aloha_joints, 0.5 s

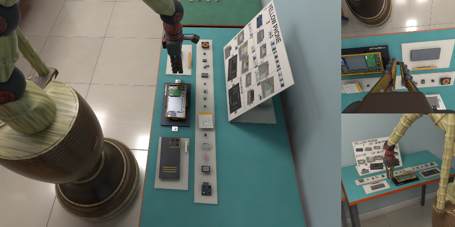R joints -40 28 14 102 -4 32 -142, 487 367 72, 7 1 -100, -9 100 1, 11. Torso joints 178. Base. Camera 612 -294 835, -13 49 -86, 98 19 -3
[-0.692, 0.495, 0.245, 1.776, -0.064, 0.558, -2.483, 0.08, 0.178, 0.000, 0.000, 0.000]

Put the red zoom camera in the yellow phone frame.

[-0.559, 0.415, 0.303, 1.878, -0.220, 0.375, -2.510, 0.05, 0.178, 0.000, 0.000, 0.000]
